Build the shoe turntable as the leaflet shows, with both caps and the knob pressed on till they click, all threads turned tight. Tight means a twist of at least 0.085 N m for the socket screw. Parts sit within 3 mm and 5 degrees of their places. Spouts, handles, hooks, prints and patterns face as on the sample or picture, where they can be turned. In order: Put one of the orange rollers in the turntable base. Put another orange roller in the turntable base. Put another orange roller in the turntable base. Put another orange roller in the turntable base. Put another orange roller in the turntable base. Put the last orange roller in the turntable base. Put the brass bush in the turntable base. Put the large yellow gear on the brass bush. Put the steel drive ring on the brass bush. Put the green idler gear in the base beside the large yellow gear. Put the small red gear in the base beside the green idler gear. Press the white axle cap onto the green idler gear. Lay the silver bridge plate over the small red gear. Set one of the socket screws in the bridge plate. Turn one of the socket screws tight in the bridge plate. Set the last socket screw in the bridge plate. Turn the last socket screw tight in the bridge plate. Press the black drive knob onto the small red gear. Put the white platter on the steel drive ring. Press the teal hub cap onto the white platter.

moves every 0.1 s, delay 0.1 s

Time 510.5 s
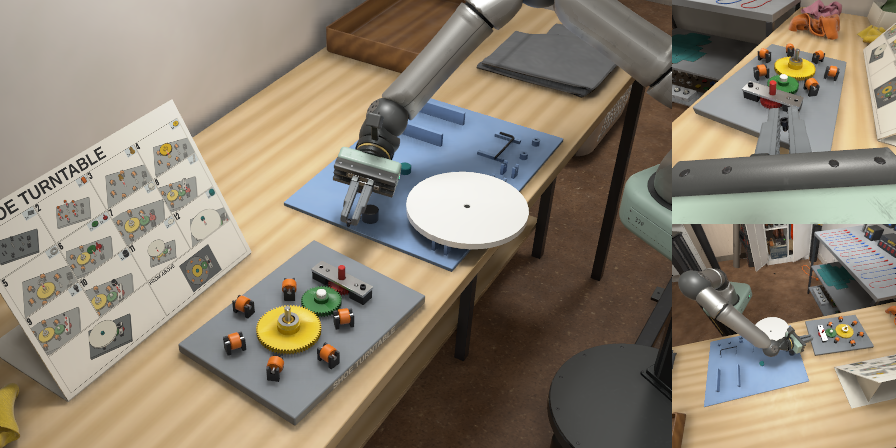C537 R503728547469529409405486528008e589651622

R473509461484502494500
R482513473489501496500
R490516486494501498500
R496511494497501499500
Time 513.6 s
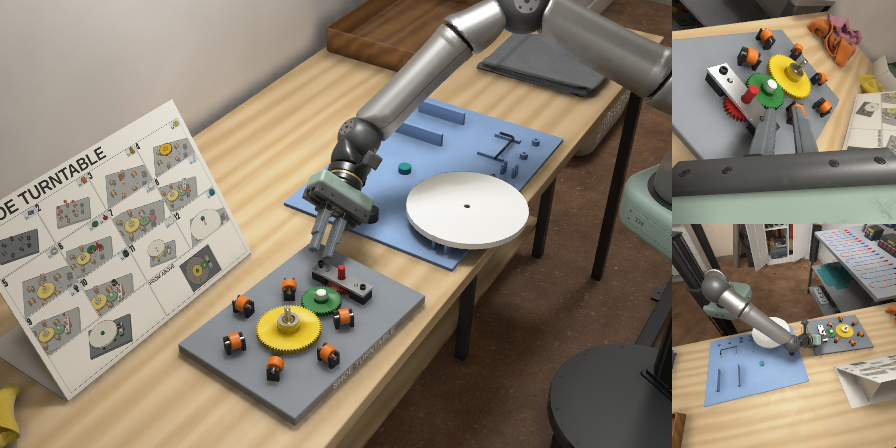C537 R492732532471543414426434492017e580657609

R501500501519486518500
R501500501519485518500
R500501501519483517500
R500500501518482516500
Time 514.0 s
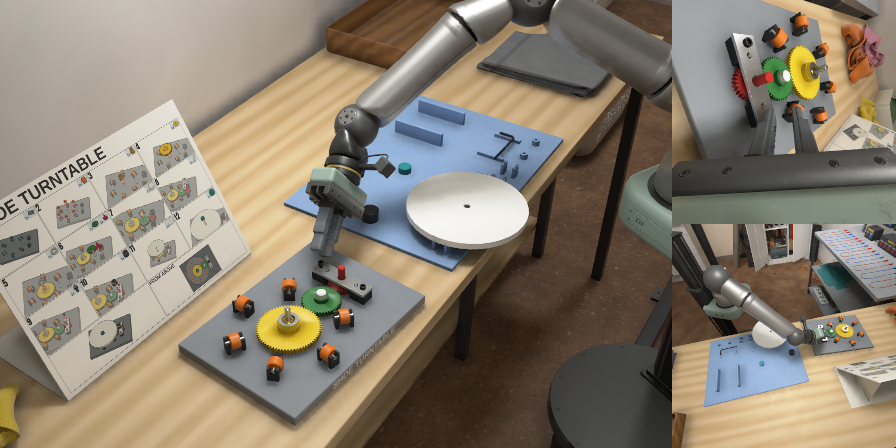C537 R492732533474558423453423458017e581650603

R500501501518482516500
R501500501518481515500
R501500501518480514500
R500500501517479514500
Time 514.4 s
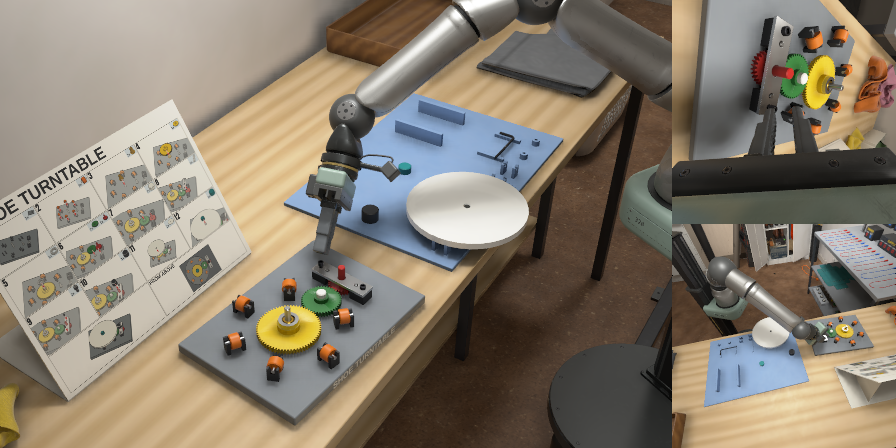C537 R493732533478572434488431429017e581647595

R501500500517478512500
R500501501517477511500
R500500500516476511500
R500500501515476510500
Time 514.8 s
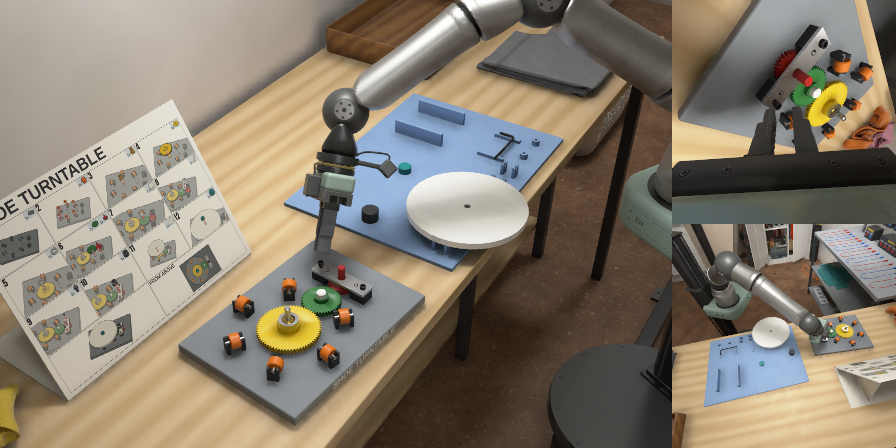C537 R493732533483583447527452416017e581645588

R500500500515476508500
R501501500515475507500
R500501501515475507500
R500500501514474506500
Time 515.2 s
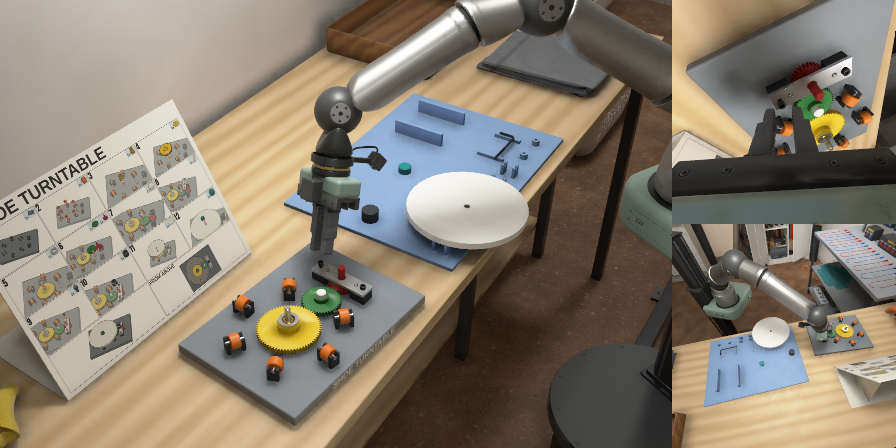C537 R493732534488591461563477426017e581646582

R500500500514473504500
R500501500514473503500
R500501499513473502500
R500501500513473501500
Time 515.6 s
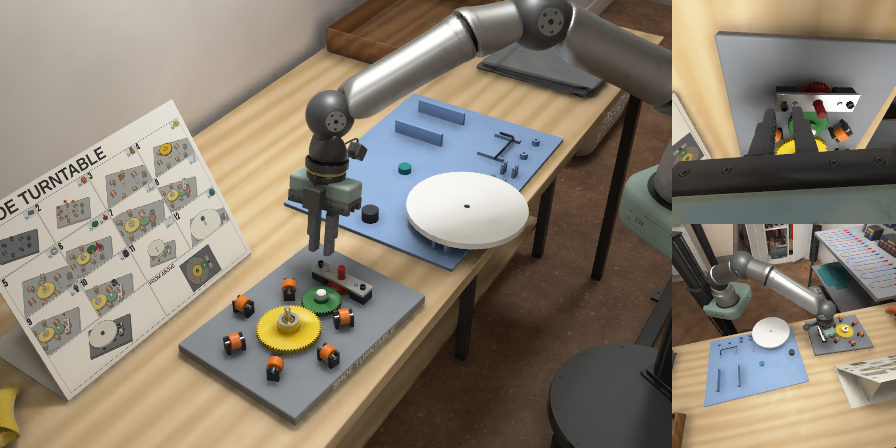C537 R493732534493597478589496455017e579649575

R500501500512473500500
R501501500511474499500
R499502499509479499500
R498504496506485499500
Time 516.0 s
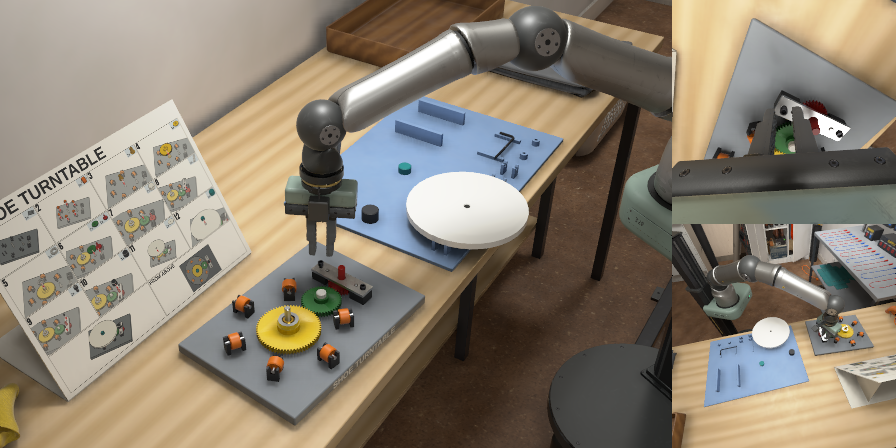C537 R493733534498600494600501494017e577655569

R498504495503491499500
hold
hold
hold
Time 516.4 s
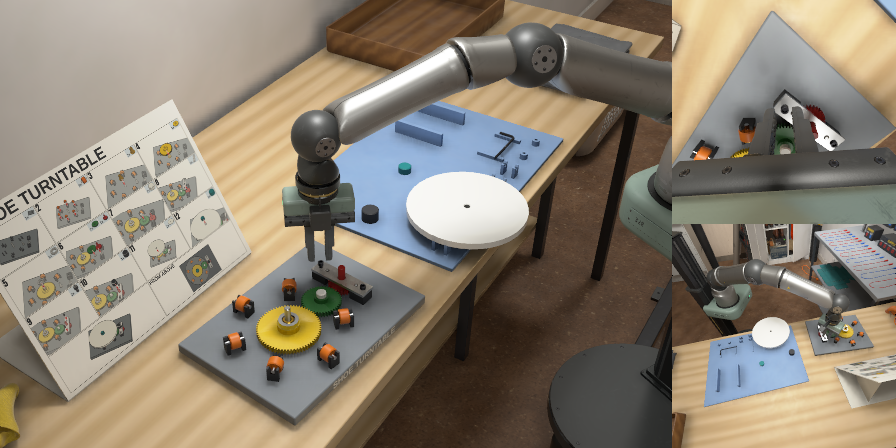C537 R492734533500600500599500510017e575659565

R500504500
R500507500501500500500
R500508500
R501507500500500500500
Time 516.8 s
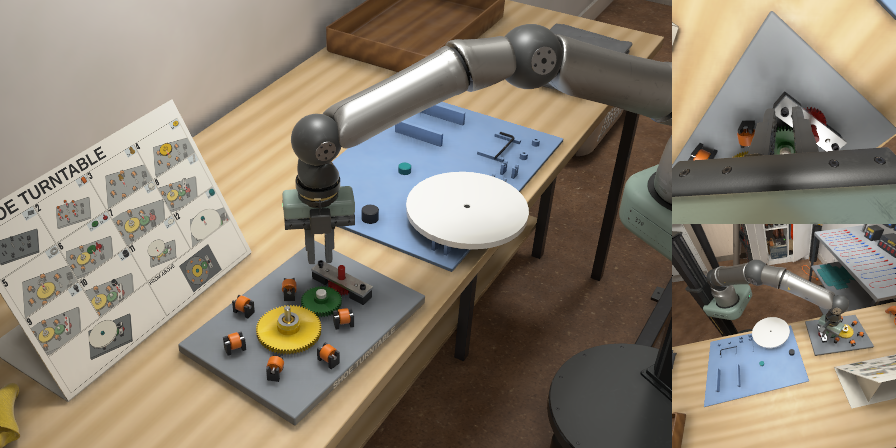C537 R492736533500600500600500510017e575659565

R501505500
R500501500
hold
hold
R500500500500500500483
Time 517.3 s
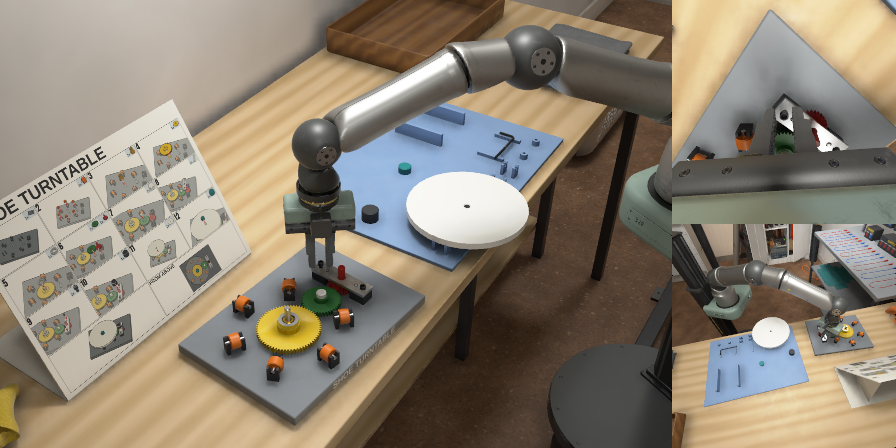C537 R492737533500600500600500510017e575660565

hold
hold
hold
R500500500500504500500
